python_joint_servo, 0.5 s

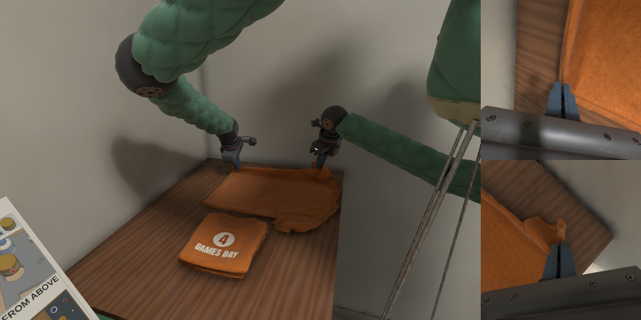R joints -8 6 -3 116 -8 -88 8, 596 -297 72, 34 -21 -92, -11 -98 18, 3. L joints 67 13 -107 66 77 -35 -91, 860 -113 37, 21 -39 -90, -44 78 -44, 3. Torso joints 943. Base. Camera 26 562 501, 71 -59 -38, -65 -76 -4
right.servo_j([-0.140, 0.107, -0.055, 2.021, -0.141, -1.536, 0.146])
right.gripper.move(0.003)
left.servo_j([1.170, 0.224, -1.862, 1.152, 1.347, -0.618, -1.597])
left.gripper.move(0.003)
torso.move(0.943)
base.move(0.000, 0.000, 0.000)

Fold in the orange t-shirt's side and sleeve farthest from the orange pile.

right.servo_j([-0.146, 0.167, -0.164, 2.042, -0.203, -1.570, 0.046])
right.gripper.move(0.002)
left.servo_j([1.138, 0.286, -1.834, 1.210, 1.295, -0.496, -1.594])
left.gripper.move(0.000)
base.move(0.000, 0.000, 0.001)
